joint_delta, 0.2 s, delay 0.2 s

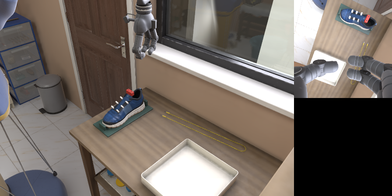R joints 144 40 -138 97 -78 38 95, 759 -390 488, 0 1 -100, 78 63 1, 18, tips 0 -21 158, 15 19 160, -15 19 160. Torso joints 704. Base. Camera 374 -1256 961, 33 74 -59, 91 -42 -2

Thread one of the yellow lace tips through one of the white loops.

R502499500497497502497501t500500500i500500500m500500500 T456 B500500500
